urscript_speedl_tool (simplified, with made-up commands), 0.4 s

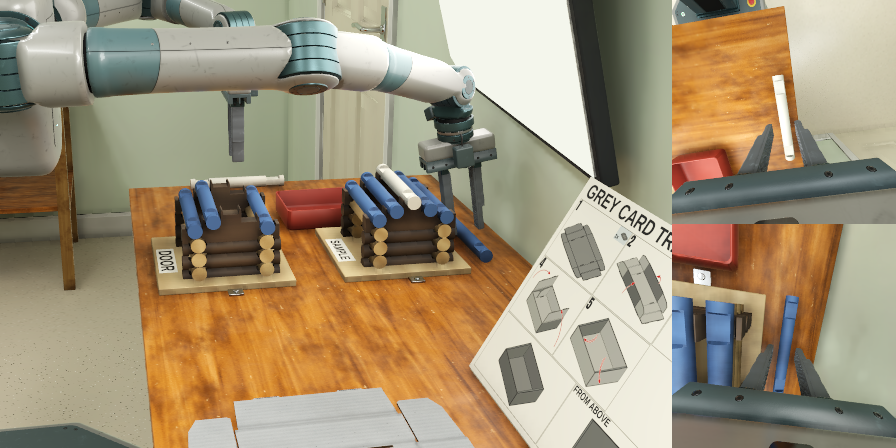R 247 582 1677, 17 98 4, 96 -17 21, 40. L -199 543 1993, 0 100 0, -22 0 97, 40. Base. Camera 620, 1 33 94, 100 -2 0

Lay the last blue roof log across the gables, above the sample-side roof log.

right: speedl(in_tool([-0.001, 0.001, 0.020, 0.00, 0.00, 0.00]), a=5)
right: rq_move(176)
left: speedl(in_tool([0.000, 0.000, 0.000, 0.00, 0.00, 0.00]), a=5)
left: rq_move(176)
set_base([0.000, 0.000, 0.000])
